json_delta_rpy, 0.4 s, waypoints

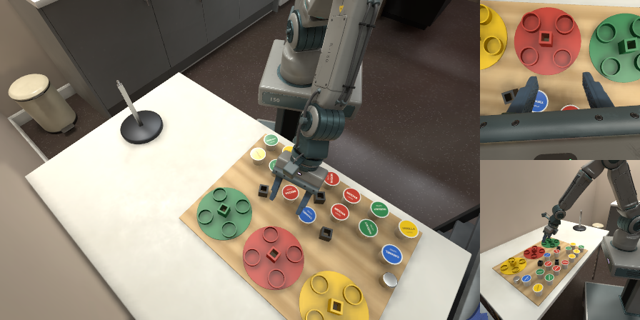R 584 34 143, 43 -14 -89, -31 -95 0, 62. Base. Camera 862 6 743, -52 -16 -84, -26 97 -3

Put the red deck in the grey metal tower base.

{"arm": {"position": {"x": 80.4, "y": 8.8, "z": -63.4}, "rotation": {"roll": -3.9, "pitch": -12.8, "yaw": -7.7}, "grip": 0.45}}
